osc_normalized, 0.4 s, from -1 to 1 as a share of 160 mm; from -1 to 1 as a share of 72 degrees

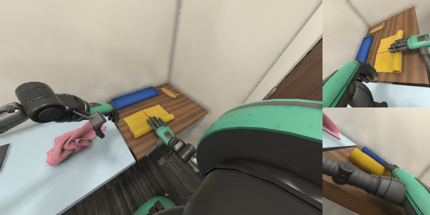R 374 -290 771, 54 0 -84, 84 -10 54, 96, tips 122 1 31, 27 143 98, 4 153 102, -18 145 97, -39 125 83. L 421 -95 958, -1 1 -100, -51 86 1, 60, tips 15 -9 124, 21 -84 126, 4 -84 125, -12 -84 122, -28 -87 109. Base. Head -41 37. Camera 120 -57 1303, 52 -53 -67, -65 -75 8

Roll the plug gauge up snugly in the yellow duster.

[-0.134, 0.008, -0.019, 0.000, 0.000, 0.000, -1.00, 0.000, 0.000, 0.000, 0.000, 0.000, 0.000, 0.000, 0.000, 0.000, 0.000, 0.000, 0.000, 0.000, 0.000, 0.000, 0.000, 0.000, 0.000, 0.000, 0.000, 0.000, -0.26, 0.000, 0.000, 0.000, 0.000, 0.000, 0.000, 0.000, 0.000, 0.000, 0.000, 0.000, 0.000, 0.000, 0.000, 0.000, 0.000, 0.000, 0.000, 0.000, 0.000]
